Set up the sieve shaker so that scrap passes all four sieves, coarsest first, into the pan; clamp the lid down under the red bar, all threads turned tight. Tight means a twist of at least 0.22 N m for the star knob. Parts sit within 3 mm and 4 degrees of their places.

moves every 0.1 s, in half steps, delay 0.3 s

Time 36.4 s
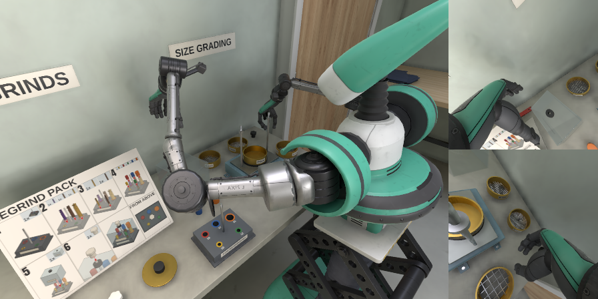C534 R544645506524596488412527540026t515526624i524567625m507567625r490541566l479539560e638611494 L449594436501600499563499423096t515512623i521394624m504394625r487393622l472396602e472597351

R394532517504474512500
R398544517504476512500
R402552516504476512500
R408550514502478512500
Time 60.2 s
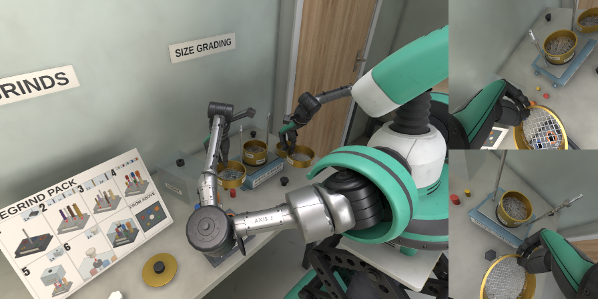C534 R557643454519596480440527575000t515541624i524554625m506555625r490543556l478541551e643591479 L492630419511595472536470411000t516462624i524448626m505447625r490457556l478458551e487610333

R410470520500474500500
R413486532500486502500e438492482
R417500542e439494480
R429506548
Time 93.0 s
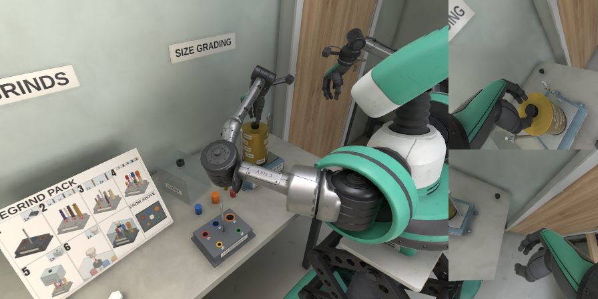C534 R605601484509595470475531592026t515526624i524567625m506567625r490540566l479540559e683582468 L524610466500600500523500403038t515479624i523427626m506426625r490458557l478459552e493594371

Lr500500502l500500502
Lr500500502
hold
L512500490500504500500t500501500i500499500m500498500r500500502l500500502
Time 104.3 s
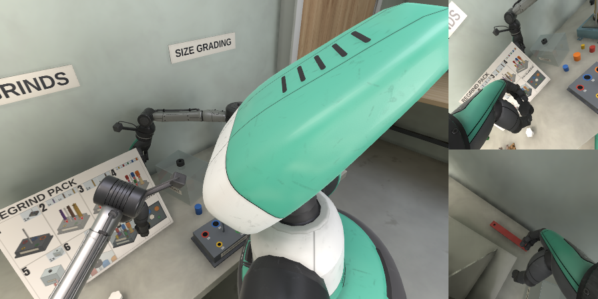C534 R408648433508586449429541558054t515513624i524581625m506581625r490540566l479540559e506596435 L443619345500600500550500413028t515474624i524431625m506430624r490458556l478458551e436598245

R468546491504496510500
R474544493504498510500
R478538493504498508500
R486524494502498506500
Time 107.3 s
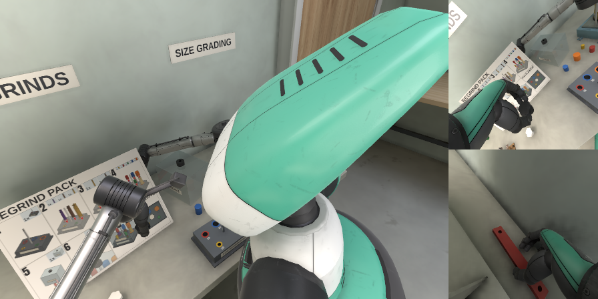C534 R388675432492598480407501537043t515518624i524575625m506577625r490540566l479540559e496608427 L444618345500600500550500413028t515474624i524431625m506430624r490458556l478458551e435599246

Ri500496500
Ri500496500
Ri500501500m500496500
Ri500501500m500496501
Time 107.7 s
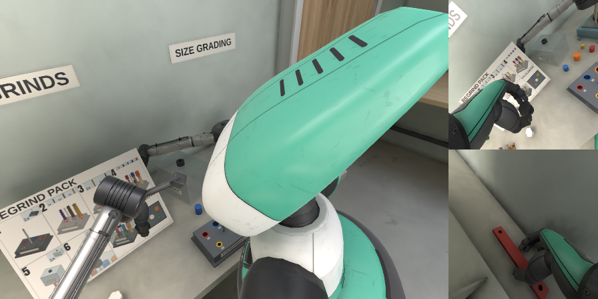C534 R388675432492598480407501537040t515517624i524570625m507574625r490540566l479540559e496608427 L444618345500600500550500413028t515474624i524431625m506430624r490458556l478458551e435599246

hold
Rm499496501
Rm499495500
hold
Rm500495500
Rm500496500
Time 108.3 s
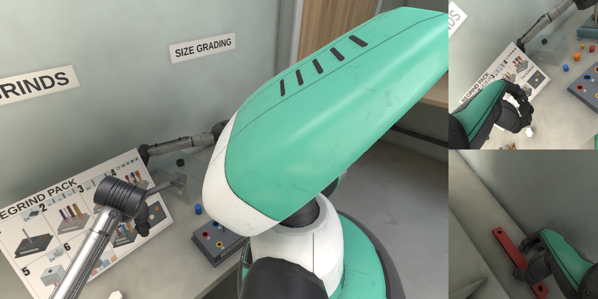C534 R388675432492598480407501537039t515517624i524570625m507571625r490540566l479540559e496608427 L444618345500600500550500413028t515474624i524431625m506430624r490458556l478458551e435599246

Rm500496500
Rm500496500
Rm500496501
Rm500496501
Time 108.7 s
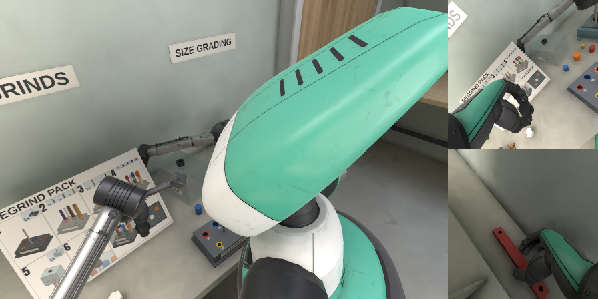C534 R388675432493598480407501537036t515517624i524570625m506567625r490540566l479540559e496608427 L444618345500600500550500413028t515474624i524431625m506430624r490458556l478458551e435599246

Rm500496501
Rm500495500
Rm500495500
Rm500495500
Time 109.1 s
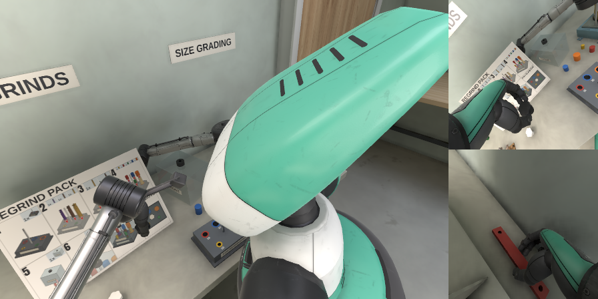C534 R388675432493598480407501537035t515517624i524570625m507563625r490540566l479540559e496608427 L444618345500600500550500413028t515474624i524431625m506430624r490458556l478458551e435599246

hold
Rt500505500i500499500m499500500
Rt501512499i499496499m499498499r500500498l500500499
Rt501518497i499493498m499495497r500500497l500500497
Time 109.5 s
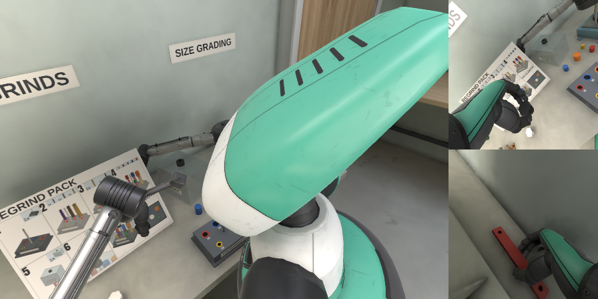C534 R388675432493598479407501537032t515517624i524570625m507559625r490540566l479540559e496608427 L444618345500600500550500413028t515474624i524431625m506430624r490458556l478458551e435599246

Rt501517496i499492498m500493497
Rt500516497i499491499m500490497r500500497
Rt500515497i499492499r500500497l501500498
Rm499492498l501501498
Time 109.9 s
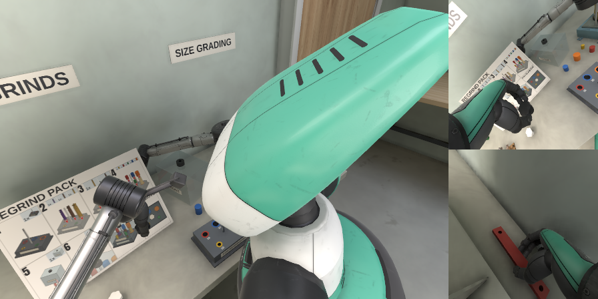C534 R388675431493598479407501537027t516521624i523568625m506559624r490540564l479540558e496608427 L444618345500600500550500413028t515474624i524431625m506430624r490458556l478458551e435599246

Ri500495498m499492497r500500497l501501498
Rl500500498
Rr500501497l500500498
R504506500
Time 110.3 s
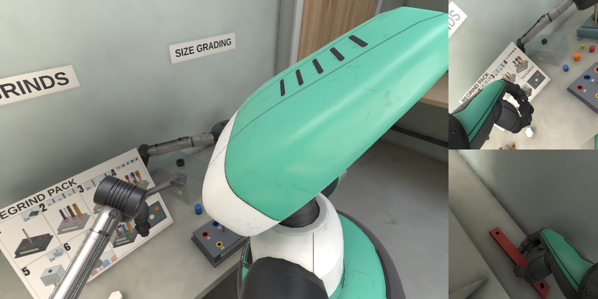C534 R388675432493598479407501537025t515522624i523565625m507558625r490540561l479540555e496608427 L444618345500600500550500413028t515474624i524431625m506430624r490458556l478458551e435599246

R504498500496502496500l500501498
R504488498494506494500r499501498
R508484500490510492500t501517496i499494499m499488495
R512480502486514490500t501511498i500497500m499490496l500501499
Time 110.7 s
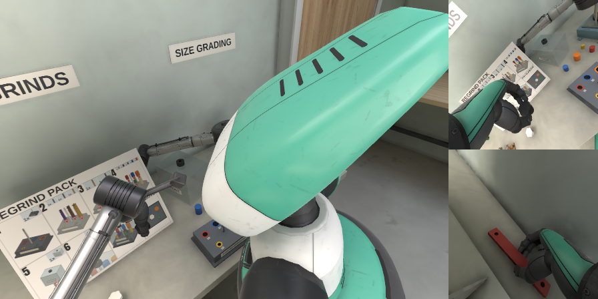C534 R388675432493598479407501537024t515522624i524565624m507558625r491541558l479540553e496608427 L444618345500600500550500413028t515474624i524431625m506430624r490458556l478458551e435599246

R520480501480518487500m499489496r500502499
R524474501476522485500t501512498m499489495e504482506
R522466499474522485500t501514497i499497499m499488494
R518460496474522487500t500516496m499487493
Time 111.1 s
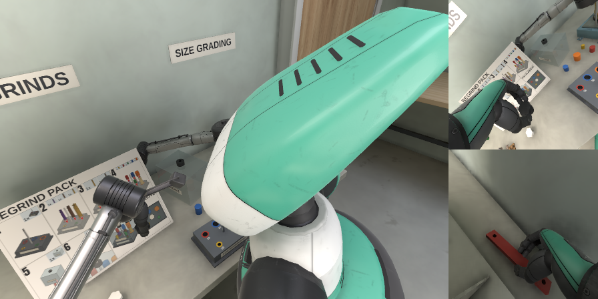C534 R390673431496596473410508543023t515523624i523563625m507559626r490541556l478541551e496607428 L443618345500600500550500413028t515474624i524431625m506430624r490458556l478458551e435599246

R514466494478518489500i499496499m499488494
R508472496484514490500t499515496
R504482498490508494500m498487493
hold
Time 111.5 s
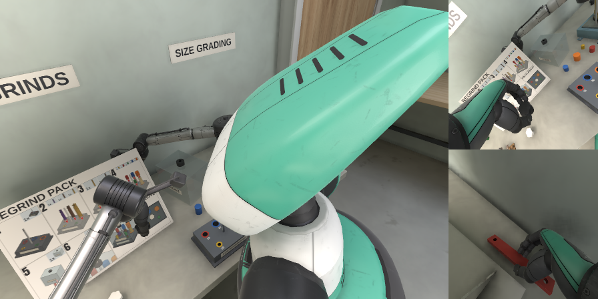C534 R394666430500590457419526553021t516523624i523561624m507558626r490543556l478542551e497604429 L443618345500600500550500413028t515474624i524431625m506430624r490458556l478458551e436598246

hold
hold
hold
R494512498500490508500
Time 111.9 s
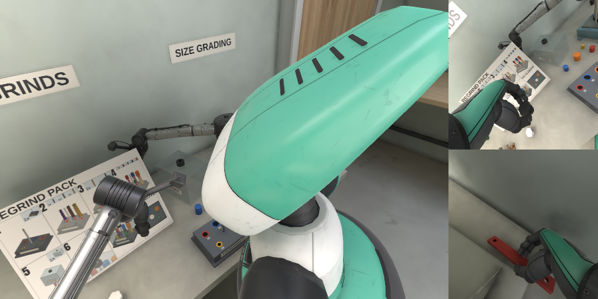C534 R395663430501586449424534556020t516524624i523559624m506559626r490543556l478542551e497603429 L443618345500600500550500413028t515474624i524431625m506430624r490458556l478458551e436598246

R488524498502480516500
R484532500505474522500
R484528500507472524500
R486520498509472526500
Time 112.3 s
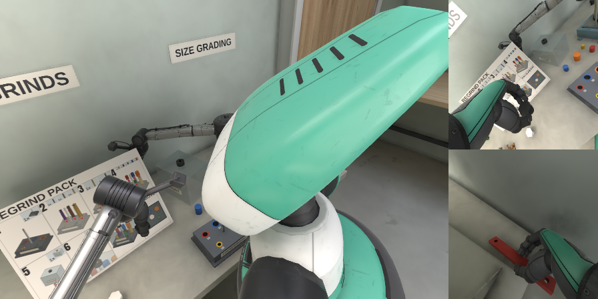C534 R395663429500586449422532554019t516524624i523559624m505559626r490543556l478542551e497603429 L443618345500600500550500413028t515474624i524431625m506430624r490458556l478458551e436598246

R488510498511472528500
R490506500511472528500t498514497m500486493
R492504498511474528500
R492504498511476526500
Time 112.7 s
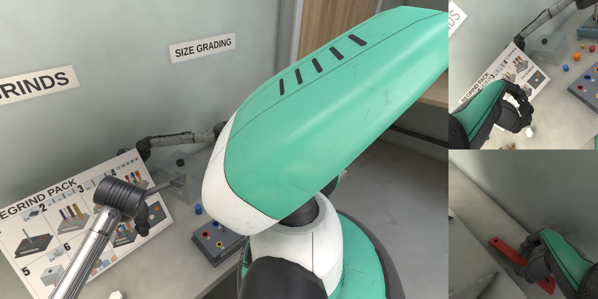C534 R391669429496588453409517538019t516524624i523559624m505559626r490543556l478542551e497609428 L443618345500600500550500413028t515474624i524431625m506430624r490458556l478458551e436598246

R494504498511480522500
R496506498506488514500
R498510498502494506500 Lm500506499r500499500
R500512500
